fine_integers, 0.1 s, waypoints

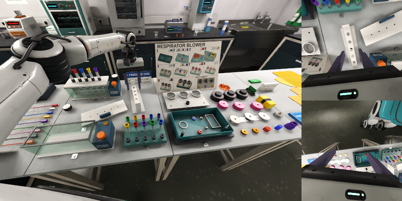R 320 -380 367, 0 0 -100, 0 100 0, 128. L 633 193 115, -1 -1 -100, -35 94 0, 56. Base. Head 9 46. Camera 150 13 515, 69 11 -71, 16 -99 0
32010,-37991,36674,2,31404,-5,12800,63305,19269,11528,5494,-30864,94,5628,0,0,0,1581,7964

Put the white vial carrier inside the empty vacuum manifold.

31999,-37986,36672,2,31413,15,12800,64253,19173,10236,6065,-30847,-56,5628,-25,2,1,1716,7946
